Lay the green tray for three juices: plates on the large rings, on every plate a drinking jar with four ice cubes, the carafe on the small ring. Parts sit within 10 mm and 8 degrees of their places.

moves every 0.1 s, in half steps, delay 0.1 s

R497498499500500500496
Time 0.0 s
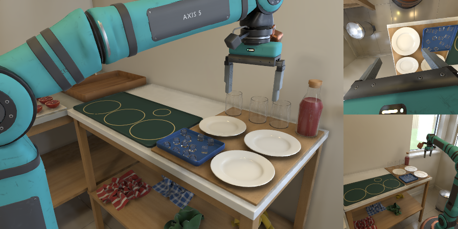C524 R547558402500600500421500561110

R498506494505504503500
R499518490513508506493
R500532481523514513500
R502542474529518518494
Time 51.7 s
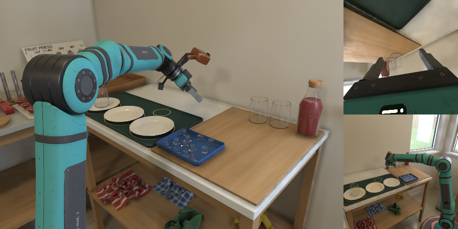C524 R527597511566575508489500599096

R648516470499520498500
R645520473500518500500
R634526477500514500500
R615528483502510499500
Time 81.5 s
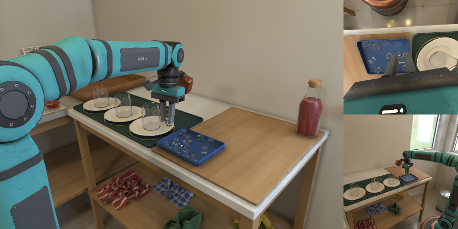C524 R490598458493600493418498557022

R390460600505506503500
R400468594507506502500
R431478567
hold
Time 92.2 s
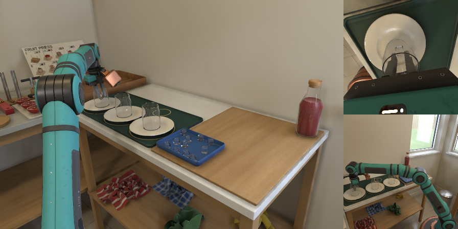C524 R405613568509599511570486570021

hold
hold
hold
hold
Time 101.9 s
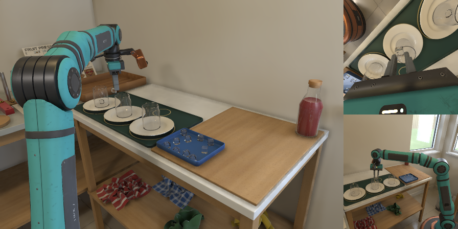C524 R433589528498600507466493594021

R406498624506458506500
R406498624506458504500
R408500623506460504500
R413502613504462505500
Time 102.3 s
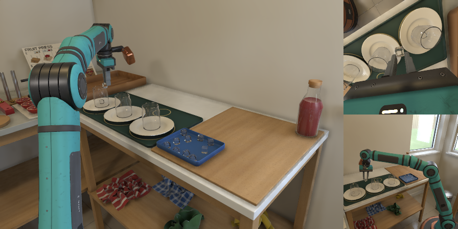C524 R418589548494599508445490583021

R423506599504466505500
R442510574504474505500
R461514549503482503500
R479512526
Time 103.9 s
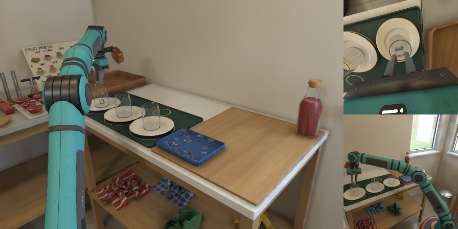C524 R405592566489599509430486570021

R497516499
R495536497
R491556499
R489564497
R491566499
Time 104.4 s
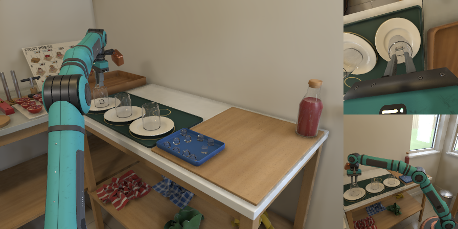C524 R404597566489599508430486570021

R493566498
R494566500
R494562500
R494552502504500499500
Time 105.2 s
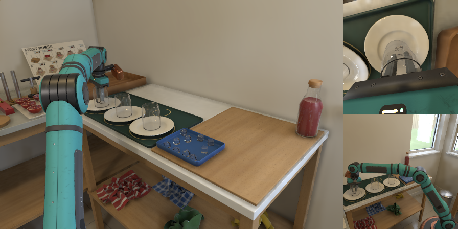C524 R402616568491599510430486570021

R496498495496498506500
R494496494492498507500
R496496495
hold
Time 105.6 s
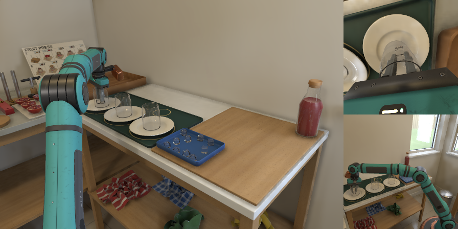C524 R402617568490599510430486570021

hold
hold
R501496497501500502510
hold
hold
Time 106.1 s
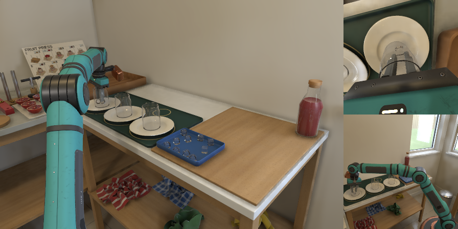C524 R401616567489599508430486570021

hold
hold
R499496498500500500496
hold
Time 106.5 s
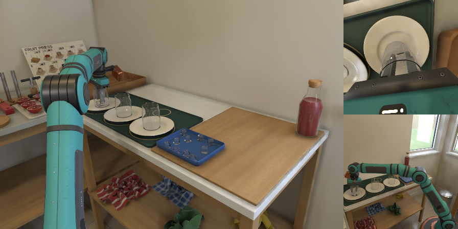C524 R402616567489599508430486570026

hold
hold
R503472495
R506446494502500499494
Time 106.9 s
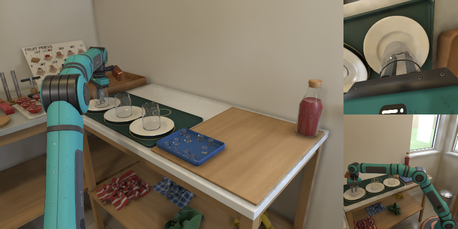C524 R401616568489599508430486570022

R510414491
R513398487
R523392474500502500500
R537398454497504499500
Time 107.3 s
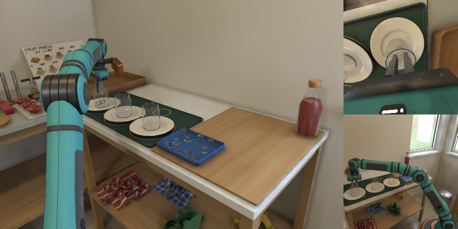C524 R403604566489599509430486570016

R562424427496508499500
R581452406496510499500
R593476392494512502500
R596486384494512502504
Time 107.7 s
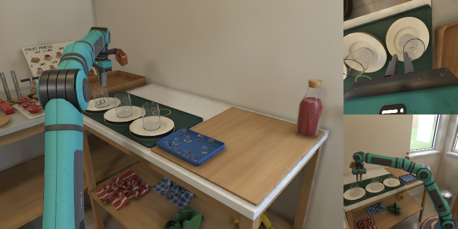C524 R412593556489599508432487573016

R600488383494512500500
R600490383494512500500
R600490383496512499500
R600490383496512499500
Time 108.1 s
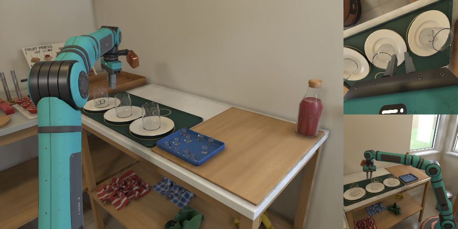C524 R428592538489599505438489577020

R600490381496512499500
R600490381494512500504
R600490383494512500500
R598490383494512500500
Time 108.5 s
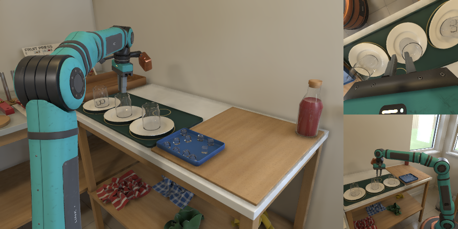C524 R443591520489599504443491582024

R598492383493512498500
R600496383493512498500
R600502383493512498500
R600506383494512500507
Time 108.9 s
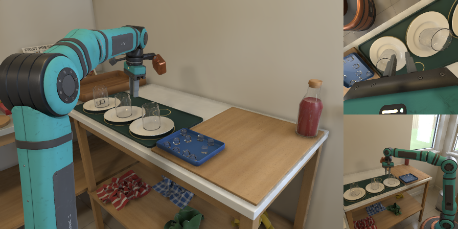C524 R459590502489599501449493586024

R598512383494512500500
R598516383496512499500
R598524383496512499500
R597530386496512499500
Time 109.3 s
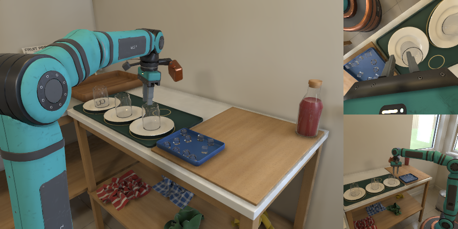C524 R474592484488599499455495589031

R596538388494512500500
R591548392493512498500
R581558406493510498500
R565566422496508499500
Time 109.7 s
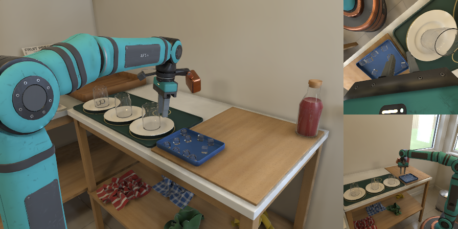C524 R489599466488599497461498592031

R546562447497506499500
R527552468
R512534485
R504520492
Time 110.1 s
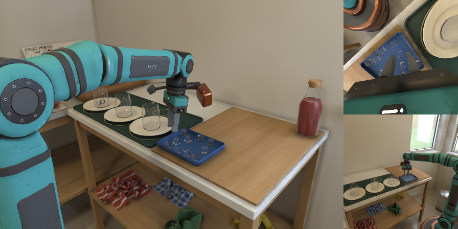C524 R496608458488599496464499593031

hold
hold
R499500498
hold
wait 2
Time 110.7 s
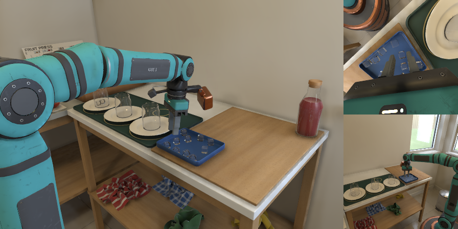C524 R497610457488599496464500593031

hold
R497498499
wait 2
R498518501500498500500
R500538500500496500500
R500548500
R499542498
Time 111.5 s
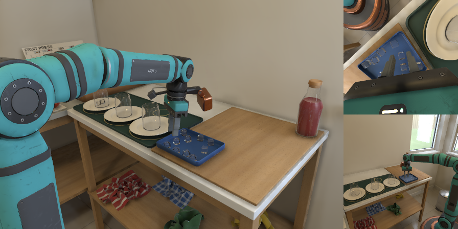C524 R497613458488599496463500593031

R499528498
R499516496
R499508498500500500500
hold
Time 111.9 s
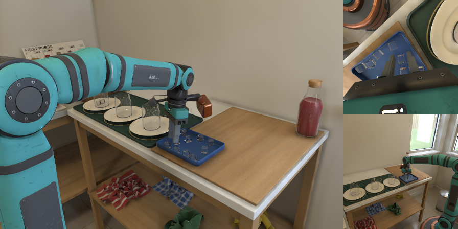C524 R497619458488599495462500593031

hold
R499498498500500500487
hold
hold
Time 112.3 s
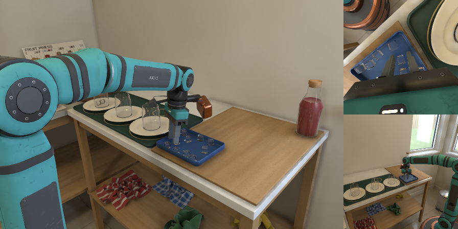C524 R497619458488599495462500593023

hold
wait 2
R492470503500502500500
R480446509500504500500
R447436526497512499500
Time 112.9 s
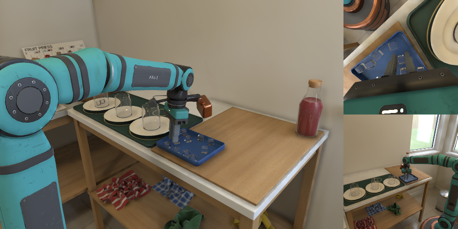C524 R496618458488599495463500593021

R415446543497520497500
R389460558495526497500
R374470565495530497500
R368474567496532499500
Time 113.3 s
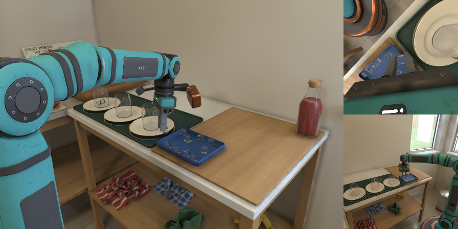C524 R484609465490599494472502596021

R368476567497532499500
R369476569497532499500
R369476570495532497500
R373476576495532497500
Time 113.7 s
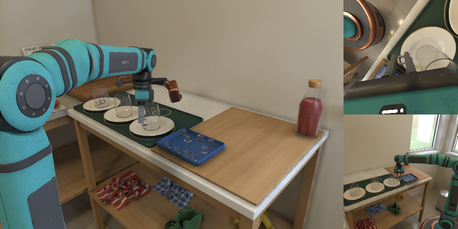C524 R463606476490599494490505599021

R377476581495532497500
R383476587496532499500
R388476594496534499500
R395476602496534499500
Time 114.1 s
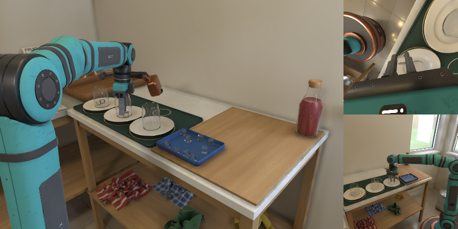C524 R444602489491599493507508599021

R400476607495534497500
R409474612495534497500
R417474618495534497500
R425474624496532499500
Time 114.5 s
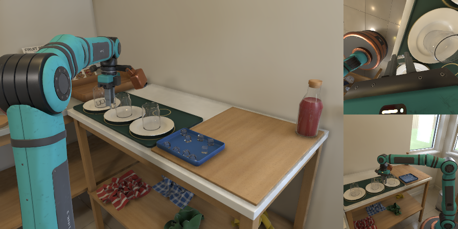C524 R429599506491599491526511596021

R431476628496532499500
R438478630496532499500
R443478633497532497500
R447478633497532497500
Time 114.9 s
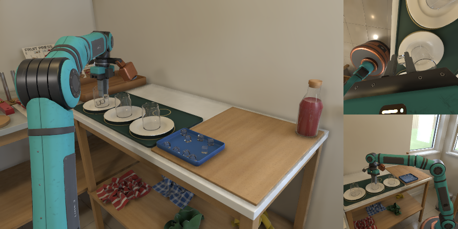C524 R418595527491599490543513590021

R448476635497532497500
R448476635495532497500
R450478635496530499500
R455484624496528499500
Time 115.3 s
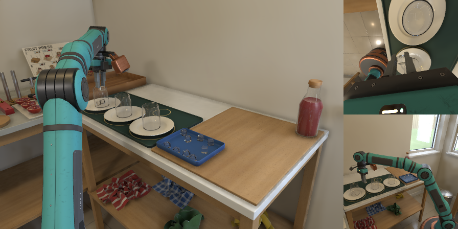C524 R410592548492599489558514580021

R460490608497524499500
R471498579497518499500
R481504551498512501500
R492508526
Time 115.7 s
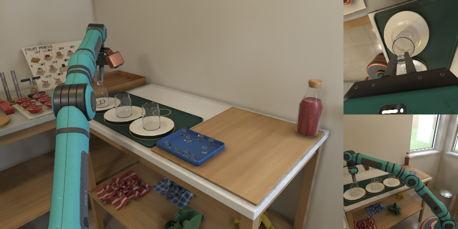C524 R403591565491599488568514572021

R497506509500504500500
hold
hold
R499500498
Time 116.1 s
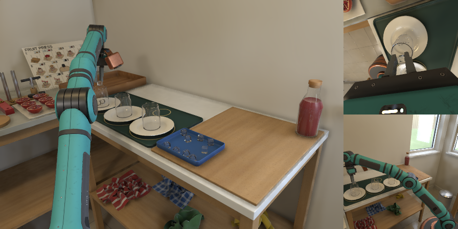C524 R403592568491599488570515570021

hold
R501498497
hold
hold
hold
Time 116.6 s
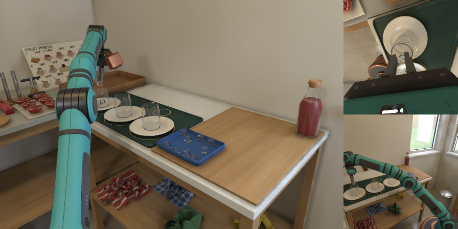C524 R403592568491599488570515570021

R503496495
hold
hold
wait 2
R500516494
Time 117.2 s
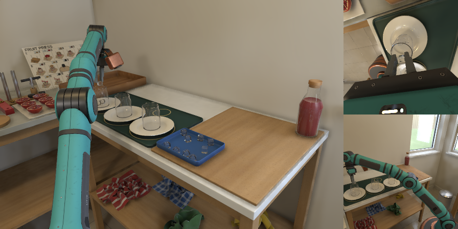C524 R403592568491599488570515570021

R499536490
R499554485
R499562484
R499566485
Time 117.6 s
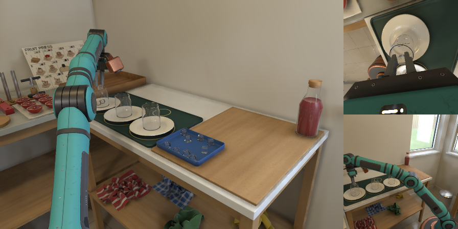C524 R403598567491599488570515570021

R498566488
R497562491
R497556491
R496546493503500503500
